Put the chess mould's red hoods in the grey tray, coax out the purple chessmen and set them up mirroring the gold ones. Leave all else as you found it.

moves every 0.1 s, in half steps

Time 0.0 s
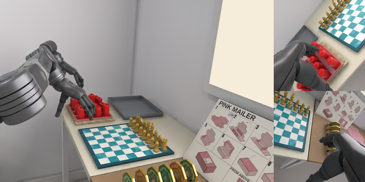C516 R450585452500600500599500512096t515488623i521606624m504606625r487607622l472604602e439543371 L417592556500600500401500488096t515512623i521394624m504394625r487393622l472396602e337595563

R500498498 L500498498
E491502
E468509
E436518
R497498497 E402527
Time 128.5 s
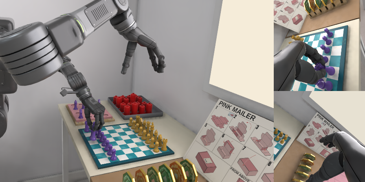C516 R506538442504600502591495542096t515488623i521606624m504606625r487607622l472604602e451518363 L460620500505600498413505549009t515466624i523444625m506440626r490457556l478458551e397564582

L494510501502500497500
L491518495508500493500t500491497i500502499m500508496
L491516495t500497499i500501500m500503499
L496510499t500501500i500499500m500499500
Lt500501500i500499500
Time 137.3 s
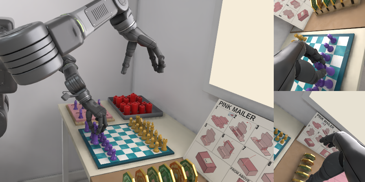C516 R506538442504600502591495542096t515488623i521606624m504606625r487607622l472604602e451518363 L464619491505600498406505533008t516465624i524443625m505440626r490457555l478459551e407563573

L494516501t500489496i499505498m500510495
L494518501t500496499i500502499m500503498
L499510502t500501500i500499500m500499500
L499504502t500501500i500498500m500498500
Lt500502500i500498500m500498500
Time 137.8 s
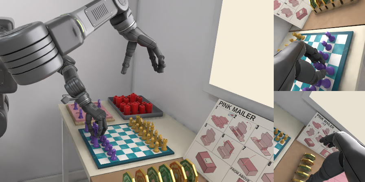C516 R506538442504600502591495542096t515488623i521606624m504606625r487607622l472604602e451518363 L463623491505600499406505533012t515467624i524441625m505439626r490457555l478459551e406565572

Lt500502500i500498500m500497500
L497494500t500506500i500493500m500495500r500501501l500501501
L498478503t500507500i500491500m501493500r500501502l501502503
L495458509t500506500r500502506l501502505
L490440523r500501504e503462525
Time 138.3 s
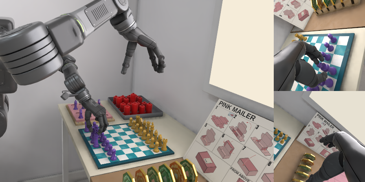C516 R506538442504600502591495542096t515488623i521606624m504606625r487607622l472604602e451518363 L463617492505600498406505533028t515475624i524432625m506431626r490459560l479461555e406563574

L480430538t500499500i500501500m501502500r500501507
L470436560r500501505l500499503
L461448581r500501503
L455466595r500500502l500500502
L454484599r500500501e416466571
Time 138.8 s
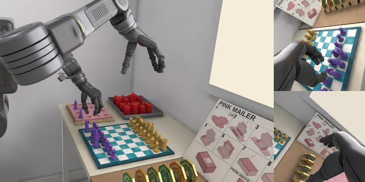C516 R506538442504600502591495542096t515488623i521606624m504606625r487607622l472604602e451518363 L454605511505600498406506533025t515473624i524433625m507433626r490460566l478460558e395552590

L454496599l500500501e409464566
L453502601l501500501
L452508599
L453512601
L452514602
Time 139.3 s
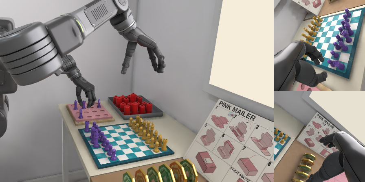C516 R505538442504600502591495542096t515488623i521606624m504606625r487607622l472604602e451518363 L442606537505600498406506533025t515473624i524433625m507433626r490460566l479461559e368545604

L453512601
L453512601e402460514
L454514599
L454514599
L455514602
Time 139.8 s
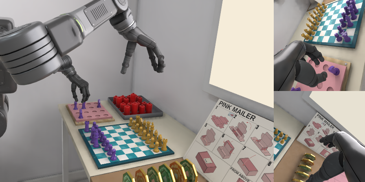C516 R505538442504600502591495542096t515488623i521606624m504606625r487607622l472604602e450518363 L429610564505600498406506533025t515473624i524433625m507433626r490460566l479461559e342536607

L454514599
L457516596
L460518588
L466518578
L474518558
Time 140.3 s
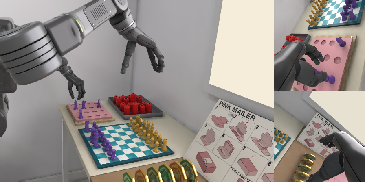C516 R505538442504600502591495542096t515488623i521606624m504606625r487607622l472604602e450518363 L419615587505600498406506533025t515473624i524433625m507433626r490460566l479461559e327532604

L480516541
L491510521
hold
hold
hold
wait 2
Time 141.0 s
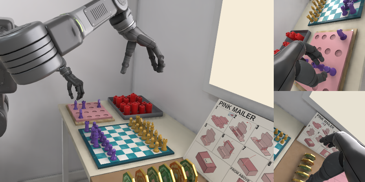C516 R505538442504600502591495542096t515488623i521606624m504606625r487607622l472604602e451518363 L417617591505600498406505533025t515473624i524433625m507433626r490460566l479461559e325532604

L501500498
L502500497
hold
hold
hold
L500518500
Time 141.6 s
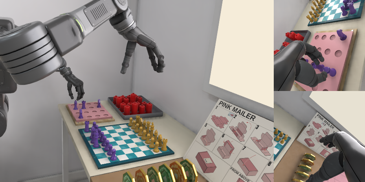C516 R505538442504600502591495542096t515488623i521606624m504606625r487607622l472604602e451518363 L417617590505600499406505533025t515473624i524433625m507433626r490460566l479461559e326532604

L500536500t500498500i500503500m500503500
L500536500t500496500i500505500m500506500
L500522500i500505500
L500510500t500496500i500505500m500506500
Li500505500m500506500
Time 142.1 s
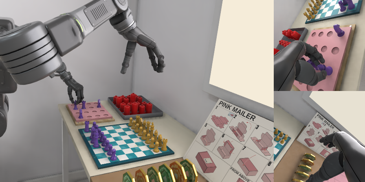C516 R505538442504600502591495542096t515488623i521606624m504606625r487607622l472604602e451518363 L417624590505600498406505533015t516469624i524439625m507440626r490460566l479461559e329534605

Lt499497500i500505500m500506500
Lt499496500i500506500m500501499
Lt500501500i500506500
Li500506500
L498496499t500493498i499503498m499506498r500500499
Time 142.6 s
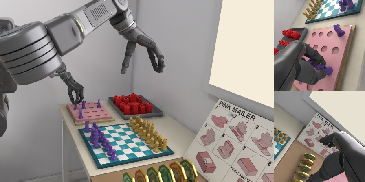C516 R505538442504600502591495542096t515488623i521606624m504606625r487607622l472604602e451518363 L417624590505600498406506533009t515468624i525446626m507442625r490460566l479461559e329534605

L498492499t500491498i498503498r500500497l500500498
L500486500t501490498i498502498m500506498
L501478498t501490497i499503498m500508497r500500497l500500497
L505468491t501490497i499505498m500509496r500500497
L511460480t501489497m499510496r500500497l501499498
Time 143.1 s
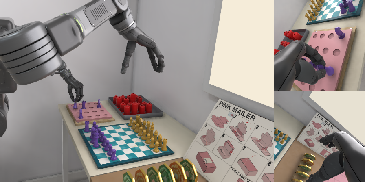C516 R505538442504600502591495542096t515488623i521606624m504606625r487607622l472604602e451518363 L417619590505600498406505533006t515465624i524446625m507442626r490460562l479460556e327533604

L520456459m499510495r500500497l501499498
L529456438
L538458417r500499497l500500498e535496510
L543460407e550500511
L546466404t501488496m499510495r500499498l500500498
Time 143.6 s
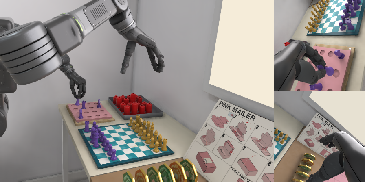C516 R505538442504600502591495542096t515488623i521606624m504606625r487607622l472604602e451518363 L426608573505600499406505533006t515466624i523447625m506442626r490459558l479460553e333532606

L544472402499500502500
L546474401t501487495m500511494r500499498l500499498
L546474401t501487496i499505498m500512494
L544474400r499499499
L543476401t501486496r499499499e607516488
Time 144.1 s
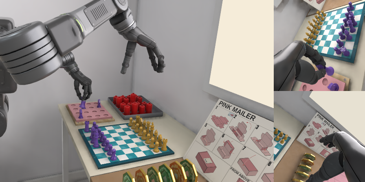C516 R505538442504600502591495542096t515488623i521606624m504606625r487607622l472604602e451518363 L438602547504600498406505533005t515465624i524447625m507442626r490458556l478459551e356537607

L546476401
L547474399t501485495m499513493r500499500
L544476402m499514493
L543478401t501484495
L543478401i499505498m499514492e610510439
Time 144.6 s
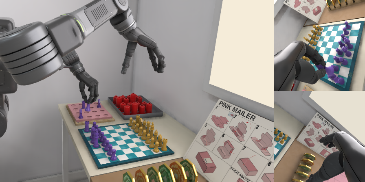C516 R506538442504600502591495542096t515488623i521606624m504606625r487607622l472604602e451518363 L450596520504600498406505533005t515465624i524447625m507442627r490457556l478459551e385541598

L544480400t501484494m499515492e606500434
L546488401
L543500401t501483494
L542514403
L538532410t502483494m497516491e563528415
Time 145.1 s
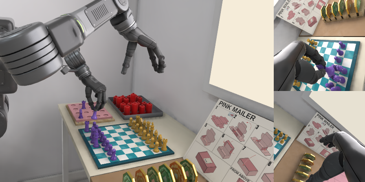C516 R506538442504600502591495542096t515488623i521606624m504606625r487607622l472604602e451518363 L463595494504600499406504533005t514465624i524447625m508442627r490457556l478459551e411545578

L530560430e540542427
L520582452e519552444
L510592475e501556463
L501586493e492550478
L496570502
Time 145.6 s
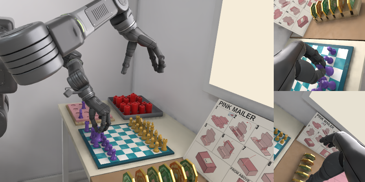C516 R506538442504600502591495542096t515488623i521606624m504606625r487607622l472604602e451518363 L468615482504600499406504533004t515464624i524447625m505442627r490457556l478459551e415556565

L496550502
L499526502i499504499m500517490
hold
hold
hold
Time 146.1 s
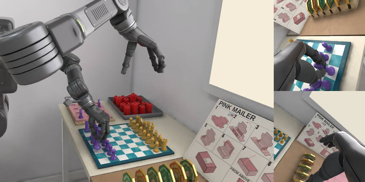C516 R506538442504600502591495542096t515488623i521606624m504606625r487607622l472604602e451518363 L468622482504600498406505533005t514464624i525448625m510441627r490457556l478459551e414561564

Lt502486496i499502500m495516492
Lt502489497i499501500m495514493
L496496502m497515492
L495496503i499502499
hold
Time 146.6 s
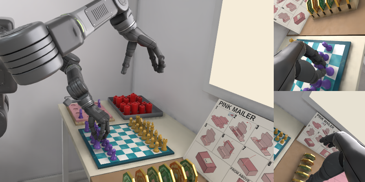C516 R506538442504600502591495542096t515488623i521606624m504606625r487607622l472604602e451518363 L468622482505600498406505533005t516465624i524447625m507442627r490457556l478459551e414561565

hold
L499498502t500487496
hold
L497504500502500497500m498515492
L497514498506500489500t501486495i499503499m498515491
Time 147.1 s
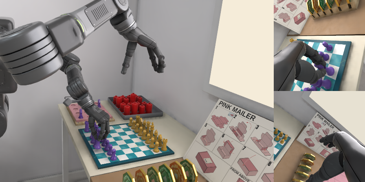C516 R506538442504600502591495542096t515488623i521606624m504606625r487607622l472604602e451518363 L468622482505600499406505533005t516465624i524447625m507442627r490457556l478459551e414561564

L495518496507500488500t500493498i499501499m499508496
L497512498t500501500i501500500m501500500
L497506500i500499500m501499500
Lt500502500i500498500m501498500
Lt500502500i500498500m500498500
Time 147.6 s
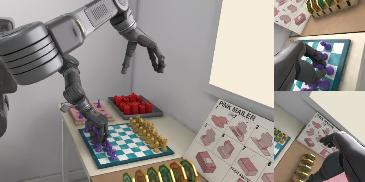C516 R506538442504600502591495542096t515488623i521606624m504606625r487607622l472604602e451518363 L468625482511599502406509534008t515466624i524446625m508440627r490457556l478459551e413564563

Lt500503500i500497500m500497500
L499488502t500508500i500488500m499492499r500501504l500501503
L498468503t500506500e509480505
L494446513t500503500m499496499r500502506l501502506e509466517
L490428525r500500504l501501503e504456531
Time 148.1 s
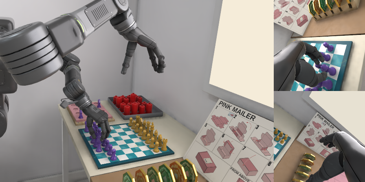C516 R506538442504600502591495542096t515488623i521606624m504606625r487607622l472604602e451518363 L468620483511599502406509533025t515473624i524434625m507432626r490459560l478460555e414560565

L484424546499502502500t500503500i499496500m500498499r500499503l500500503e490450551
L474432571r500500502l500500502e472448570
L467450589499504502500m500498500l501501502
L464468599500506503500r500501501l500500502
L463486604500506503500r500501501l500500501
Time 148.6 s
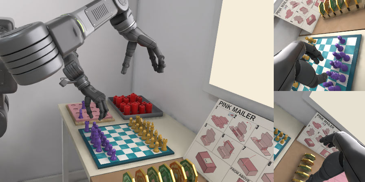C516 R506538442504600502591495542096t515488623i521606624m504606625r487607622l472604602e451518363 L461605501510600501407509536031t515476624i523430625m506430625r490459564l479461559e404549583

L462498605499504502500r500501501l500500501e415468578
L462504605499504502500r500501501
L463510604500504503500r500500501
L462514605500504503500
L462514605498504503500
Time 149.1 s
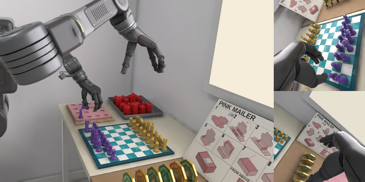C516 R506538442504600502591495542096t515488623i521606624m504606625r487607622l472604602e450518363 L451607529508600501409507540031t515476624i523430625m506430625r490460566l478461560e380542601

L464512607498506503500
L464514607e415460527
L463514604499504502500
L463514604499504502500
L463514604499506502500
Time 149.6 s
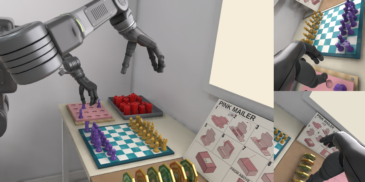C516 R505538442504600502591495542096t515488623i521606624m504606625r487607622l472604602e450518363 L442611557507600499410507543031t515476624i523430625m506430625r490460566l478461560e357532607

L465514605
L465516605500504503500
L463518604500506503500
L466518598500506503500
L467518589499506502500
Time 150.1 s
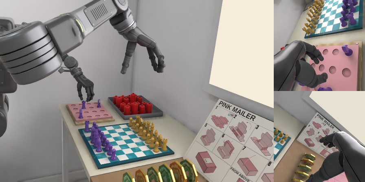C516 R505538442504600502591495542096t515488623i521606624m504606625r487607622l472604602e450518363 L432615584505600498412505547031t515476624i523430625m506430625r490460566l478461560e343531607

L474518571
L483520550
L491516531502502501500
L496506512
hold
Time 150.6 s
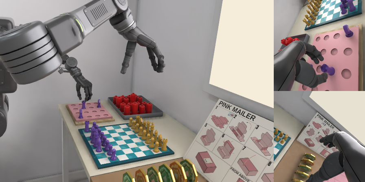C516 R505538442504600502591495542096t515488623i521606624m504606625r487607622l472604602e450518363 L428619596504600497413505549031t515476624i523430625m506430625r490460566l478461560e340533607

hold
hold
hold
L501500498
hold
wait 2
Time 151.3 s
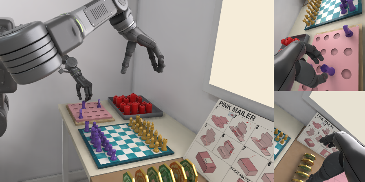C516 R505538442504600502591495542096t515488623i521606624m504606625r487607622l472604602e450518363 L428620596504600498413505549031t515476624i523430625m506430625r490460566l478461560e340533607

L500520497
L500538497t500498500i500502500m500503500
L500536500t500496500i500505500m500505500
L502520501t500496500m500505500e510504500
L498510499t500496500i500505500m500505500e507498501
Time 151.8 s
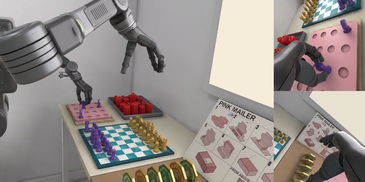C516 R505538442504600502591495542096t515488623i521606624m504606625r487607622l472604602e450518363 L428626596504600498413505549023t515473624i523434625m506435625r490460566l478461560e343536607

Lt500496500i500505500m500505500
Lt500496500i500505500m500505500
L500498500t500496500i500505500m500505500
Lt500496500i500505500m500505500
L500498500t500499500i500505500m500500499
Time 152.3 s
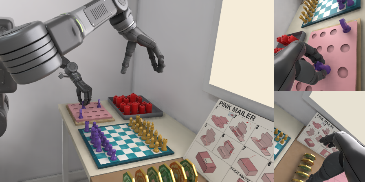C516 R505538442504600502591495542096t515488623i521606624m504606625r487607622l472604602e450518363 L428627596504600498413505549012t516468624i524441626m507441626r490460566l478461560e343536607

L500496500i500501500m500502499
L500492500t500492498i499503499m500505498r500500499l501500499
L500486500t501486495i499506497m499508497r500500497l501500497
L500478497t501485495i499507497
L504476482t501487496r500500497l501500497
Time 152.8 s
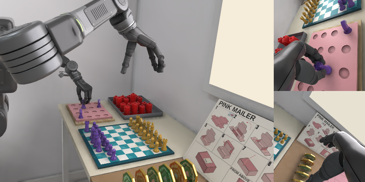C516 R505538442504600502591495542096t515488623i521606624m504606625r487607622l472604602e450518363 L428624595504600498413505549009t516466624i524443625m506442625r490460563l479461557e342535607

L511474467r500500497l501500497
L520474447
L526476426r500500497l500500498
L533478411e543478504
L534478402r500499497l500499498e553486501
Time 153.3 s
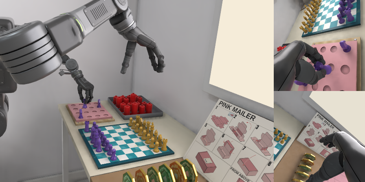C516 R505538442504600502591495542096t515488623i521606624m504606625r487607622l472604602e450518363 L434618580504600498413505549009t516466624i524443625m506442625r490460559l479461554e347531608

L535480398
L535482398
L537482399t500488496r499499499l500499499
L535482398
L535480398
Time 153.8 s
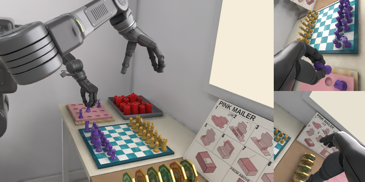C516 R505538442504600502591495542096t515488623i521606624m504606625r487607622l472604602e451518363 L444614553504600498413504549008t515466624i524443625m506442625r490459557l479459552e364532606

L535480398r500499499l500499499
L536482401
L534482399e582524468
L534482402e584518462
L535480398e587518454
